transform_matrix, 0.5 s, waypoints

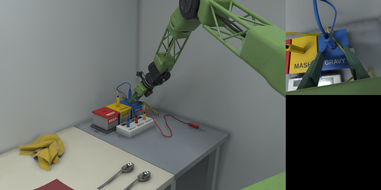R 1165 -76 99, 58 27 -77, 42 -91 0, 52. Base. Camera -143 628 662, 81 -48 -34, -50 -87 3
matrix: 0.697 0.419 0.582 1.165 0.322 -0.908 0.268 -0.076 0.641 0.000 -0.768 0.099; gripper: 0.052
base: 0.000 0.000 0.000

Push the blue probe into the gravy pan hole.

matrix: 0.696 0.422 0.581 1.184 0.324 -0.907 0.270 -0.068 0.641 0.000 -0.768 0.112; gripper: 0.030
